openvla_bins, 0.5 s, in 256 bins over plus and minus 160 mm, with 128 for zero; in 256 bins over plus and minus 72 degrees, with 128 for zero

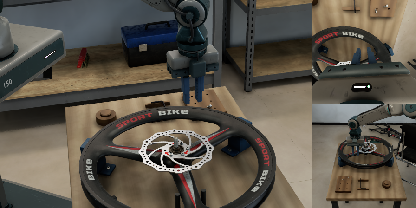R 87 -17 1239, 4 85 53, 96 -18 22, 20. Camera 745, -5 -86 -50

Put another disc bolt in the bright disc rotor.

148 122 211 128 93 109 46
